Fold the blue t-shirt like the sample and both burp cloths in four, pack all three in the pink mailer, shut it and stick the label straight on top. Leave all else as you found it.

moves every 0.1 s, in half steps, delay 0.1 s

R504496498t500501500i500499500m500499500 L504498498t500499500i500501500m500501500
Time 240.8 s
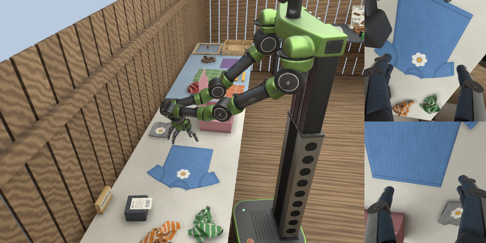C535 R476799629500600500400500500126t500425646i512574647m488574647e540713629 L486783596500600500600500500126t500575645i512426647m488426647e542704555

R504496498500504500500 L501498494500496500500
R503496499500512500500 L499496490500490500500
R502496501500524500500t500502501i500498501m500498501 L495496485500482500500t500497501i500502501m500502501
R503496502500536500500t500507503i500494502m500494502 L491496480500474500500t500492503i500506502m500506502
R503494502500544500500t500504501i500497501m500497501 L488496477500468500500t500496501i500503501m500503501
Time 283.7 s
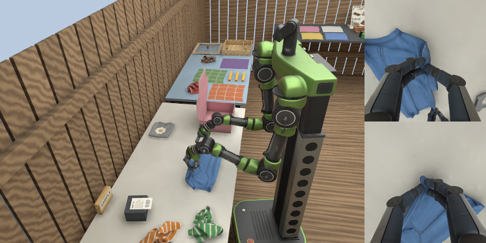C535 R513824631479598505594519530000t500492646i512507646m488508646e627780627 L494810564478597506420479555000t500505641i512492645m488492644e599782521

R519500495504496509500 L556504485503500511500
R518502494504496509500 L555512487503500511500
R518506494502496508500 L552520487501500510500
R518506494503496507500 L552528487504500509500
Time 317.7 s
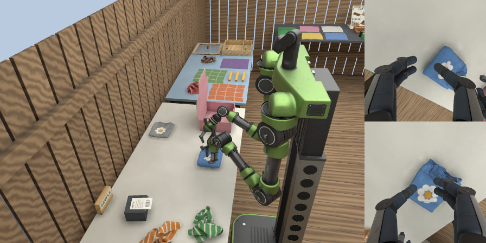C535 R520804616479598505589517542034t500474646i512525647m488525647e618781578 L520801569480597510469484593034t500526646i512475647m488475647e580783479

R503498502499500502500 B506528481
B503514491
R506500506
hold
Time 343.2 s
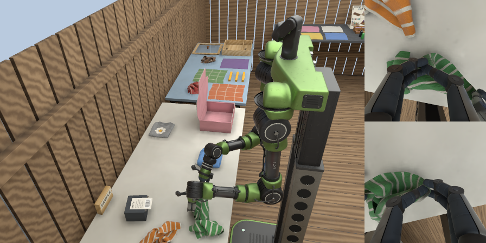C535 R508812524487599503549504587000t500497641i512505643m488506644e600765579 L491812491487599503503497600000t500501640i512497643m488497643e584765473

hold
hold
R499490506499500502500 L499490502501500503500
R496478514500502504500 L498478503501498503500
R492464525500504504500 L495462509501496505500
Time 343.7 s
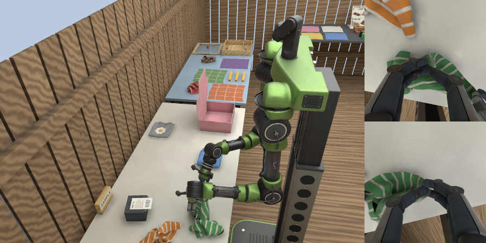C535 R508812525486599504549504587000t500497641i512505643m488506644e600765579 L491812491486599504503497600000t500501640i512497643m488497643e584765473

R489452533500504507500 L493452512503494507500
R486446538500504507500 L489446514503494507500
R485444540502504508500 L488444516503494507500
R483444543502506508500 L485444517505494508500
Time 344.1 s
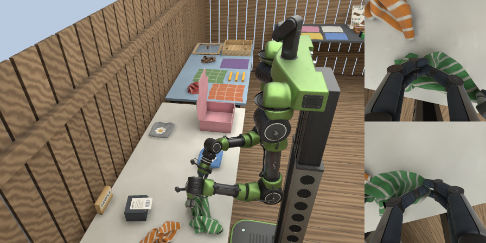C535 R506804530483598504551506586000t500497641i512505643m488506644e601765579 L489804493483598504500495600000t500501640i512497643m488497643e583765473

R481444542502506508500 L485444517505492508500
R480444544502506508500 L484444518505492508500
R480444541502504508500 L483444520502492508500
R479446543502504508500 L480446521502494508500
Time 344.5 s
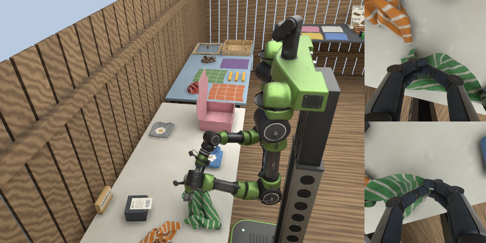C535 R502795537478597505553507585000t500497641i512505643m488506644e601765579 L486795496479598506496493600000t500501640i512497643m488497643e581765473

R477448542502504508500 L480448521503494507500
R477450542502506508500 L480448521505494508500
R475450541500506507500 L480450521505494508500
R477450542500504507500 L479450523504494509500
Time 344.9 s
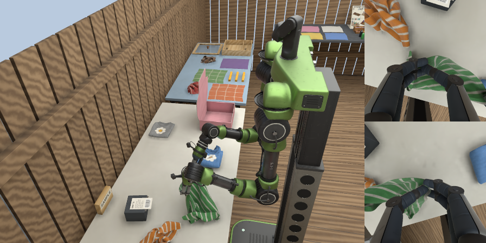C535 R498787544474596506555509583000t500497641i512505643m488506644e599765579 L482786500474596507492491599000t500501640i512497643m488497643e578765473

R474450543502504508500 L478450524503496507500
R473452544502504508500 L477452526503496507500
R470452542502504508500 L474452527505496508500
R469454544502504508500 L472454527505496508500
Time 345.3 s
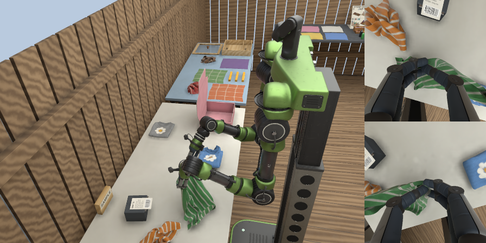C535 R493778551470595507556511582000t500497641i512505643m488506644e595765578 L478778503470595507490489599000t500501640i512497643m488497643e573765473

R470452542502504508500 L471452529505498508500
R469452544500504507500 L471454529503498507500
R467454543500504507500 L470454531502496508500
R464456544500504507500 L469456532502496508500
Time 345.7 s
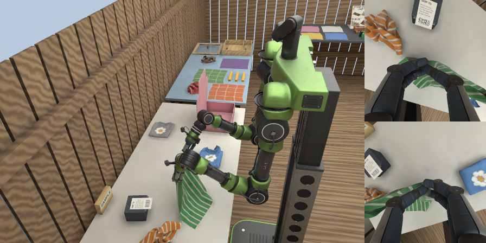C535 R488772557466594509557513581000t500497641i512505643m488506644e591764578 L473772508467594509489487598000t500501640i512497643m488497643e568765474

R464458544502504508500 L466456533504496509500
R463456545502504508500 L465456535505496508500
R461456544502504508500 L463456534505496508500
R461458544502504508500 L462458535505496508500
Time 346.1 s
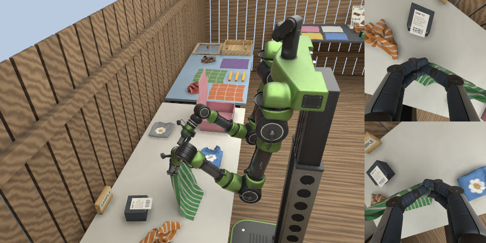C535 R480764565462592510559516580000t500497641i512505643m488506644e583763579 L466764514462592510487484598000t500501640i512497643m488497643e559764476

R462460543500502507500 L462460535503498507500
R468466537500502507500 L468466530503498507500
R473472528500502507500 L476472525i500511495
R485484517 L486482515
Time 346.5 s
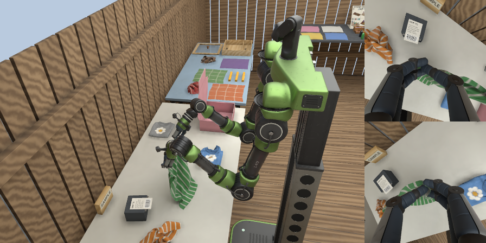C535 R474758572459591511559518579000t500497641i512505643m488506644e577762580 L460758519459590511486482597000t500500640i512497643m488497643e553762478

Lt500506506i500498504m500498503
R501496503
Lt500504504i500500502m500500502
Lt500498499i500504498m500504498
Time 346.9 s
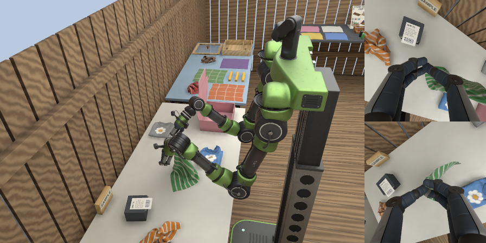C535 R472756574457590511559519578000t500497641i512505643m488506644e576761580 L458756521458590511486482597000t500505644i512495646m488494646e551762479

Lt500499499i500502499m500503499
hold
Lt500499500
hold
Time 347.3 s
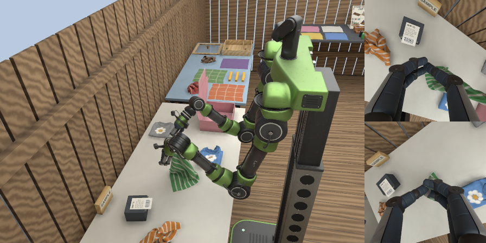C535 R472756574457590511559519578000t500497641i512505643m488506644e576761580 L458756521458590511486482597000t500505644i512496646m488496646e551762479

hold
hold
hold
hold
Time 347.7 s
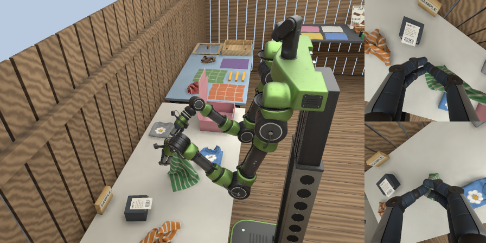C535 R472756574457590511559519578000t500497641i512505643m488506644e576761580 L458756520458590511486482597000t500505644i512496646m488496646e551762479

hold
hold
hold
hold
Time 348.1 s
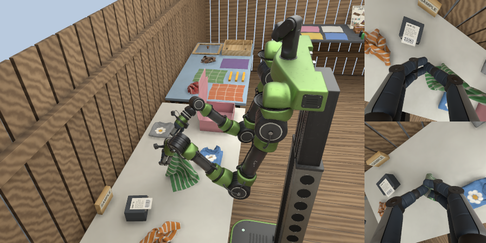C535 R472756574457590511559519578000t500497641i512505643m488506644e576761580 L458756520458590511486482597000t500505645i512496646m488496646e551762479

hold
hold
hold
hold
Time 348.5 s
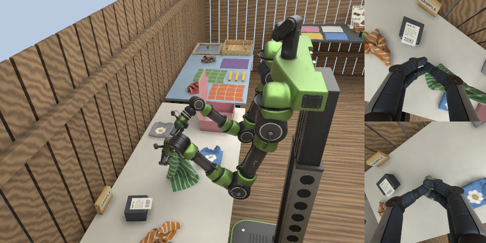C535 R472756574457590511559519578000t500497641i512505643m488506644e576761580 L458756520458590511486482597000t500505645i512496646m488496646e551762479

hold
hold
hold
hold
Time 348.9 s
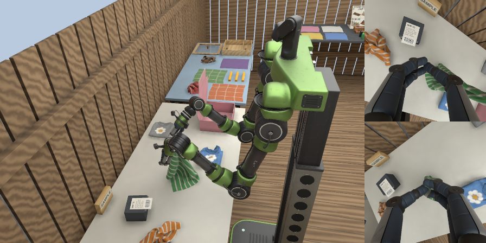C535 R472756574457590511559519578000t500497641i512505643m488506644e576761580 L458756520458590511486482597000t500505645i512496646m488496646e551762479

hold
hold
hold
hold
